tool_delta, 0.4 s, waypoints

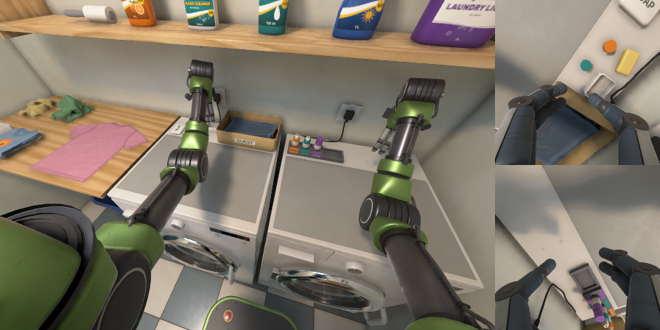R 507 444 527, 0 100 0, -62 0 -79, 64, tips 0 -41 145, 12 40 146, -12 39 146. L -179 465 747, 1 100 0, -28 0 96, 31, tips 0 25 145, 12 -23 146, -12 -24 147. Base. Camera 583, 0 73 69, 100 0 0

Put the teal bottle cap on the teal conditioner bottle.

R500500500500500500501t500500500i500500500m500500500 L529518529501500492501t500500500i500500500m500500500 B500500500
